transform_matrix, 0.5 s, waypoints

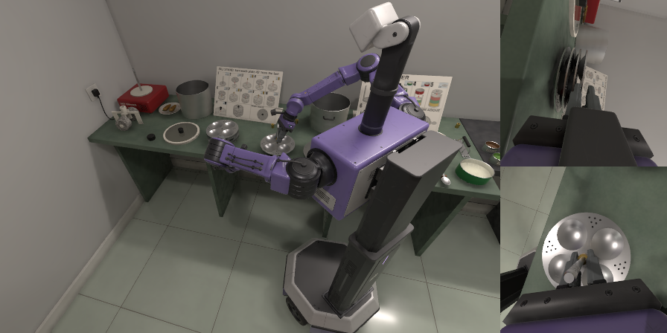R 536 -32 64, 12 40 -91, 95 -30 0, 16. L 709 214 67, 97 -22 -2, 2 -1 100, 13. Base. Camera -289 617 871, 63 -36 -69, -54 -84 -6
right matrix: 0.274 0.954 0.124 0.536 0.864 -0.301 0.404 -0.032 0.423 -0.004 -0.906 0.064; gripper: 0.016
left matrix: 0.223 0.016 0.975 0.709 0.975 -0.008 -0.223 0.214 0.004 1.000 -0.018 0.067; gripper: 0.013
base: 0.000 0.000 0.000

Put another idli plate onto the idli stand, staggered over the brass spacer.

right matrix: 0.274 0.954 0.124 0.536 0.864 -0.300 0.404 -0.032 0.422 -0.004 -0.906 0.054; gripper: 0.030
left matrix: 0.224 0.020 0.974 0.726 0.975 -0.009 -0.224 0.211 0.004 1.000 -0.021 0.067
